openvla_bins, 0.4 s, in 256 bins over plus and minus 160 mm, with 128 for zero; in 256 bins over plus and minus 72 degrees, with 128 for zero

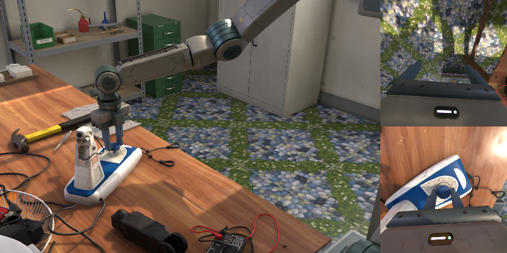R -232 53 1274, 1 90 44, 68 -33 65, 34. L 209 359 566, 1 89 45, -65 -34 68, 110. Camera 686, 0 -89 -45

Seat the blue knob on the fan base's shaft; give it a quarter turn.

128 135 131 128 128 128 0 128 128 128 128 128 128 255
